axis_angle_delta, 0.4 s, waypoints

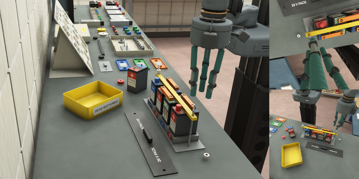R 424 472 185, 0 0 -100, 55 -84 0, 32. Camera 778 1178 561, -20 -87 -45, -98 21 4

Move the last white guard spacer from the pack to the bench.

position: 1.9 -14.6 0.6; rotation: -0.78 0.63 0.01 0.5
